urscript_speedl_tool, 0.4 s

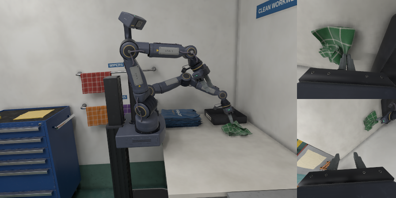R 321 199 1072, 48 87 4, 52 -32 79, 45. L 614 556 1462, 27 94 -20, 15 16 98, 3. Base. Camera 1420, -1 22 98, 100 7 0

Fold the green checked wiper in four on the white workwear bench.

speedl(in_tool([0.000, 0.000, 0.000, 0.00, 0.00, 0.00]), a=5) # right
rq_move(150) # right
speedl(in_tool([0.004, 0.032, 0.007, 0.03, 0.00, 0.00]), a=5) # left
rq_move(254) # left
set_base([0.000, 0.000, 0.000])
